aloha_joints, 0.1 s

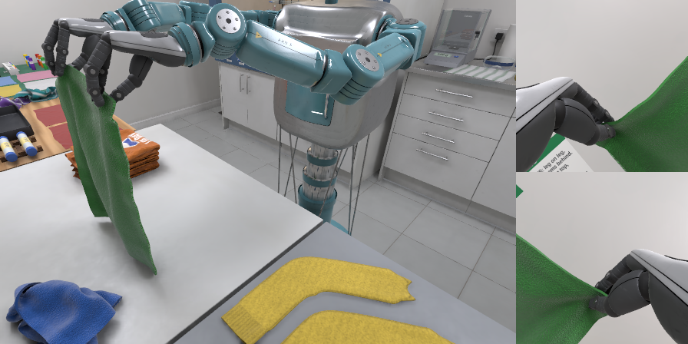R joints 104 17 -93 54 35 -33 64, 795 -116 1219, 66 9 -74, 74 10 67, 0, tips 14 36 125, 21 50 125, 4 49 126. L joints 88 11 -52 53 20 -41 37, 796 107 1219, 67 -10 -74, -73 10 -67, 0, tips 14 -36 125, 22 -49 125, 4 -49 126. Torso joints 331. Base. Camera 928 590 1364, -58 -61 -54, -72 69 0
[1.528, 0.190, -0.915, 0.925, 0.355, -0.715, 0.643, 0.00, 0.014, -0.036, 0.125, 0.022, -0.049, 0.125, 0.004, -0.049, 0.126, 1.824, 0.303, -1.627, 0.948, 0.605, -0.572, 1.120, 0.00, 0.014, 0.036, 0.125, 0.021, 0.050, 0.125, 0.004, 0.049, 0.126, 0.331, 0.000, 0.000, 0.000]

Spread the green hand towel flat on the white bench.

[1.462, 0.231, -0.909, 1.046, 0.310, -0.765, 0.691, 0.00, 0.016, -0.050, 0.120, 0.021, -0.040, 0.121, 0.004, -0.046, 0.124, 1.786, 0.357, -1.610, 1.068, 0.516, -0.625, 1.194, 0.00, 0.016, 0.051, 0.120, 0.020, 0.041, 0.122, 0.004, 0.045, 0.124, 0.331, 0.000, 0.000, 0.000]
